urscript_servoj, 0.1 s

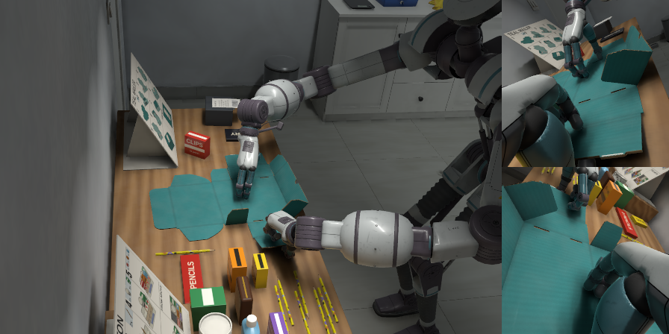R joints 76 33 -55 88 71 -64 -26, 775 -56 22, 1 0 -100, 42 91 1, 86, tips 19 3 153, 28 110 154, 6 109 154. L joints 79 53 -66 83 117 -51 -62, 750 234 12, 1 -27 -96, -34 90 -25, 24, tips 24 -27 133, 25 -88 135, 8 -55 92. Torso joints 451. Base. Camera 1208 1431 1147, -23 -79 -56, -97 24 7
servoj([1.3233, 0.5716, -0.9536, 1.5408, 1.2425, -1.1091, -0.4453]) # right
rq_move(70) # right
set_thumb([0.019, 0.003, 0.153]) # right
set_index([0.028, 0.110, 0.154]) # right
set_middle([0.006, 0.109, 0.154]) # right
servoj([1.3781, 0.9213, -1.1495, 1.4464, 2.0439, -0.8978, -1.0805]) # left
rq_move(203) # left
set_thumb([0.024, -0.027, 0.133]) # left
set_index([0.025, -0.088, 0.135]) # left
set_middle([0.008, -0.055, 0.092]) # left
set_torso([0.451])
set_base([0.000, 0.000, 0.0000])

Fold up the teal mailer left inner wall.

servoj([1.3043, 0.5645, -0.9611, 1.5149, 1.2491, -1.0921, -0.4762]) # right
rq_move(77) # right
set_thumb([0.021, 0.007, 0.153]) # right
set_index([0.030, 0.109, 0.155]) # right
set_middle([0.006, 0.110, 0.155]) # right
servoj([1.3738, 0.9187, -1.1229, 1.4411, 2.0782, -0.9134, -1.0897]) # left
rq_move(204) # left
set_thumb([0.024, -0.028, 0.134]) # left
set_index([0.025, -0.089, 0.135]) # left
set_middle([0.009, -0.054, 0.093]) # left
set_torso([0.450])
set_base([0.000, 0.000, -0.0005])
